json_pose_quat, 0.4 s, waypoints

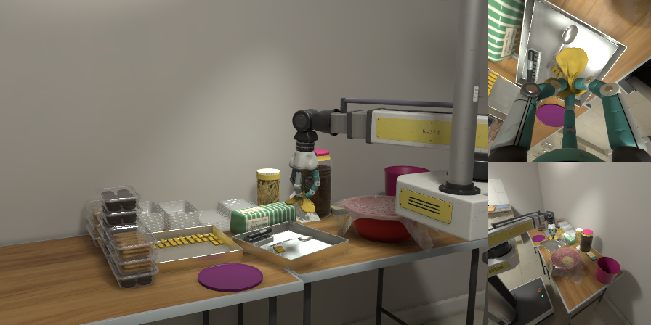R 537 240 186, 6 2 -100, -98 -17 -6, 13, tips 0 -13 146, 14 9 145, -12 7 145. Camera -907 1099 614, 90 -40 -19, -41 -91 -1
{"arm": {"position": [0.537, 0.240, 0.186], "rotation": [0.027, -0.765, 0.643, -0.015], "gripper": 0.013, "thumb": [0.000, -0.013, 0.146], "index": [0.014, 0.009, 0.145], "middle": [-0.012, 0.007, 0.145]}}

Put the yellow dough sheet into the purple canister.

{"arm": {"position": [0.578, 0.194, 0.198], "rotation": [0.141, -0.713, 0.683, -0.072], "gripper": 0.010, "thumb": [0.000, -0.012, 0.145], "index": [0.013, 0.008, 0.145], "middle": [-0.011, 0.006, 0.144]}}
